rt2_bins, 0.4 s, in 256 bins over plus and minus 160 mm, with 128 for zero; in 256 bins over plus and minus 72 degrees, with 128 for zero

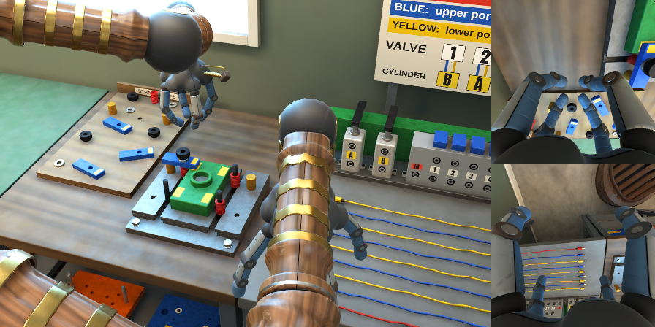R 621 -162 223, 0 0 -100, 0 100 0, 195, tips 0 -110 179, 109 0 179, 0 109 179, -109 0 179. L 614 530 107, 0 0 -100, 6 -100 0, 38, tips 0 29 178, 29 0 179, 0 -28 178, -28 0 178. Base. Camera 328 -757 952, 25 75 -61, 94 -34 -3

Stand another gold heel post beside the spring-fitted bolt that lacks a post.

0 128 128 128 128 128 128 0 128 128 128 128 128 128 128 128 128 128 128 128 107 198 118 127 129 127 206 128 128 128 128 128 128 128 128 128 128 128 128 128 128 128
